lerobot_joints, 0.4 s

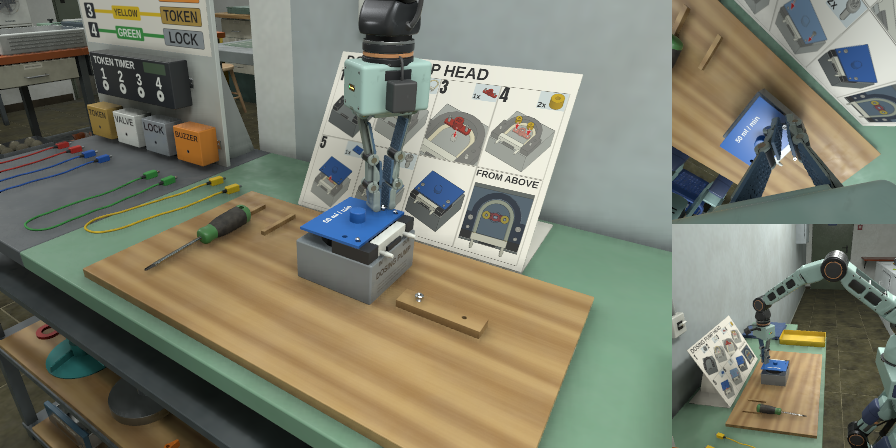R joints -3 48 -16 79 14 55 108, 616 -67 917, 0 0 -100, 83 -56 0, 9. Torso joints 377. Base. Camera 65 -375 1191, 73 51 -45, 57 -82 0
{"j1.pos": -3.3, "j2.pos": 47.8, "j3.pos": -15.6, "j4.pos": 78.9, "j5.pos": 14.1, "j6.pos": 55.2, "j7.pos": 108.3, "grip.pos": 7, "t1.pos": 377.3, "forward.pos": 0.0, "left.pos": 0.0, "turn_left.pos": 0.0}

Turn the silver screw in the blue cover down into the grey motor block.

{"j1.pos": -4.1, "j2.pos": 47.6, "j3.pos": -17.0, "j4.pos": 79.4, "j5.pos": 15.5, "j6.pos": 54.7, "j7.pos": 112.7, "grip.pos": 18, "t1.pos": 377.2, "forward.pos": -0.1, "left.pos": 0.2, "turn_left.pos": 0.0}
